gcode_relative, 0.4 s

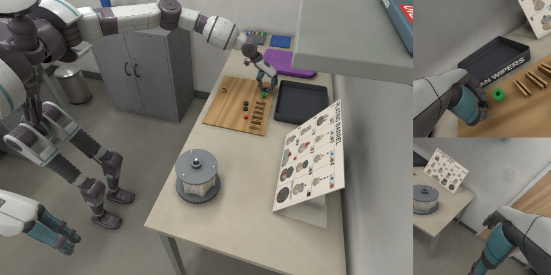R 515 -496 340, 0 0 -100, 100 0 0, 119, tips 21 -14 152, 30 130 154, 6 130 155. L 921 595 39, 0 0 -100, -100 0 0, 16, tips 22 -41 153, 34 -76 155, 8 -78 154. Base. Camera 915 -585 844, -20 65 -73, 96 27 -2

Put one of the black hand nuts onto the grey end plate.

T2 G91 G1 X-0.3 Y0.0 Z3.0 A0.0 B0.0 C0.0 S0.1
